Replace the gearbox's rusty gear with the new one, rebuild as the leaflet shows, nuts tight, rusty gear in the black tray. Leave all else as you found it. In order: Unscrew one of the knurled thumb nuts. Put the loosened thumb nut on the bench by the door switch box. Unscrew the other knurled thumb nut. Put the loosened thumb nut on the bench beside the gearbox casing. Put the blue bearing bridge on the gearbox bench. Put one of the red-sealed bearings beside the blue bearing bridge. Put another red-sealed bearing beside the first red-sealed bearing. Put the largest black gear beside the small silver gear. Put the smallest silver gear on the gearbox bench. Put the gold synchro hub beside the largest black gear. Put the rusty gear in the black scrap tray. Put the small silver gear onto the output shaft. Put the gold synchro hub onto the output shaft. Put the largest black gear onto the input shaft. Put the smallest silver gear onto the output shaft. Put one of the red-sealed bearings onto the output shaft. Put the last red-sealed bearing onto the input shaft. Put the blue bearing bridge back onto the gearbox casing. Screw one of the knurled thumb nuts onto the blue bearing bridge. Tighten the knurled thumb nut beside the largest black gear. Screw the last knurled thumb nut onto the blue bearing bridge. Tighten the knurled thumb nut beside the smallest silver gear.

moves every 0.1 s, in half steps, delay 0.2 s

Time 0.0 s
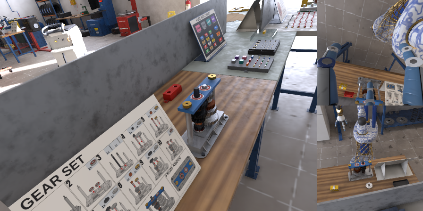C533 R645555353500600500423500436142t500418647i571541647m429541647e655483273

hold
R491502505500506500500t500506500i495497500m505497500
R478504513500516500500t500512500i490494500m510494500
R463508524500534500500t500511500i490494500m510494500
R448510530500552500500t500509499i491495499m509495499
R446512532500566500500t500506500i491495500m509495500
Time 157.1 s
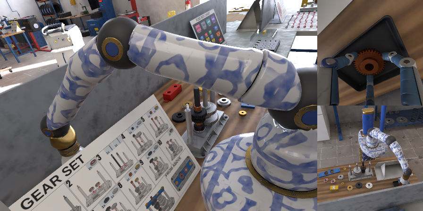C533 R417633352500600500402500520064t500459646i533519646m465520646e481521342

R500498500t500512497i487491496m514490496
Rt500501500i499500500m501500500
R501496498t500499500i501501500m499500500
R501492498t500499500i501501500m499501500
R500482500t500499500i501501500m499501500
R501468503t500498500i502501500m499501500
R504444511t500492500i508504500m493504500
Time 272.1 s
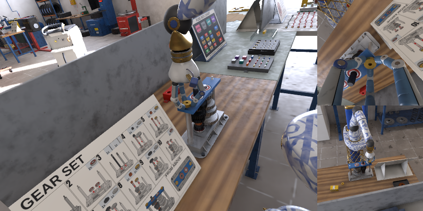C533 R510585378500600500414500552023t500480646i517510646m483510646e575479352

R501498498500618500500
R501498498502616501500
R500498500502616501500
R500498500501616503500
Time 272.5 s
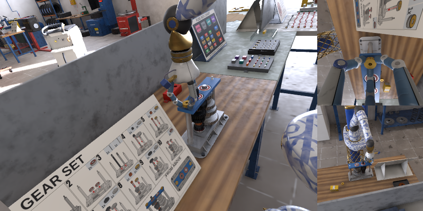C533 R511585378500600500482500598023t500480646i517510646m483510646e573480348

R500498500499616502500
R500498500500618500500
R500498500500616500500
R500498500502616501500
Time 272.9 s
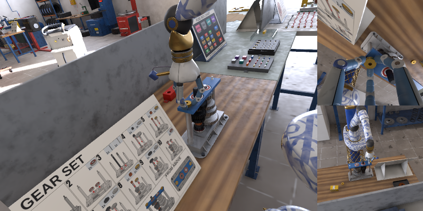C533 R511585378500600500562500578023t500480646i517510646m484510646e571480343

R500498500502618501500
R500498500500616500500
R500498500500614500500
R500498500500610500500
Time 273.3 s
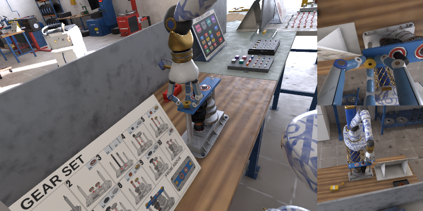C533 R511585378500600500600500505023t500480646i518510646m484510646e568481339

R500496500500584500500e487508470
R500496500502556501500
R500496500502528501500e491506481
R502496501500510500500t500510496i487493494m512491494
